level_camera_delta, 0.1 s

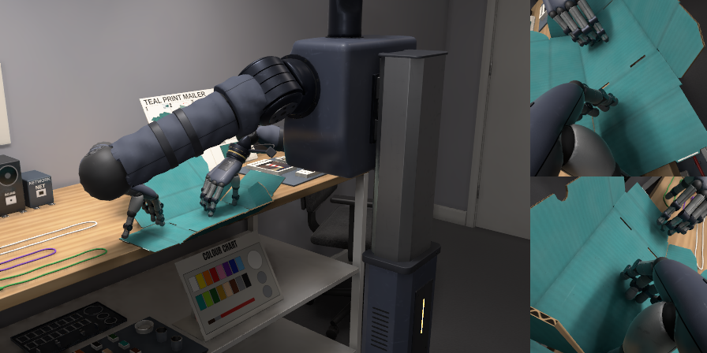R -120 543 1563, -9 99 9, -60 2 -80, 83, tips 15 0 124, 22 109 122, 4 87 124, -12 90 121, -27 92 108. L -305 523 1353, -7 100 0, -58 -3 -81, 96, tips 15 12 123, 21 -105 124, 5 -107 125, -13 -107 122, -28 -103 103. Base. Camera 1418, 0 28 96, 100 1 0

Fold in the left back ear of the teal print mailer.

R502515505500500499455t502537497i499470504m500494501r500500500l500500500 L499501504500500500500t500500500i500500500r500499500l500499499 B500500500
